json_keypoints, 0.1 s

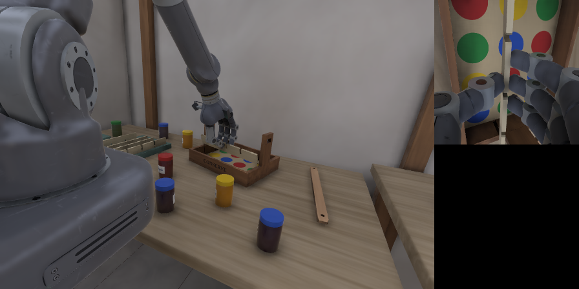R 653 30 110, 40 -11 -91, 87 -27 42, 0, tips 0 -13 175, 30 10 178, 0 10 178, -30 10 178. Base. Camera -53 -277 364, 86 40 -33, 44 -90 5
{"arm": {"points": [604.2, 43.1, 218.9, 644.0, 32.6, 105.7, 661.4, 27.2, 114.1], "thumb": [0.0, -13.1, 175.2], "index": [30.3, 10.1, 177.6], "middle": [0.0, 10.2, 177.7], "ring": [-30.3, 10.2, 178.0]}, "base": [0.0, 0.0, 0.000]}

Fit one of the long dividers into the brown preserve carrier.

{"arm": {"points": [604.3, 43.4, 217.8, 644.0, 32.7, 104.6, 661.5, 27.3, 113.0], "thumb": [0.0, 9.7, 163.3], "index": [30.3, -1.1, 172.5], "middle": [0.0, -1.2, 172.5], "ring": [-30.3, -2.4, 172.9]}}
